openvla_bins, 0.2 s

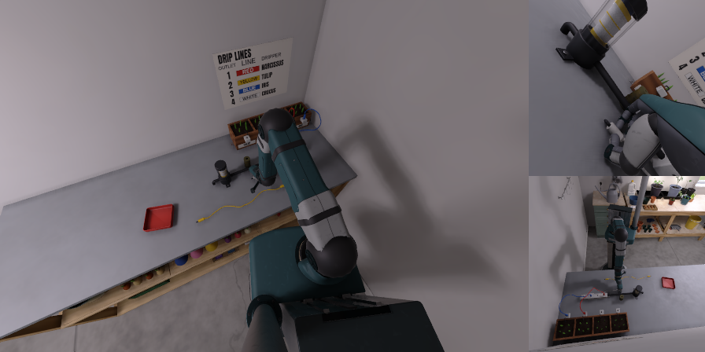R -47 5 1035, 7 35 93, -55 -77 33, 2, tips 18 34 105, 19 58 107, 6 44 67. Base. Camera 1742, 0 -52 -85

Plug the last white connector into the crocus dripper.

129 130 127 117 129 146 0 128 128 128 128 128 128 128 128 127 128 128 128
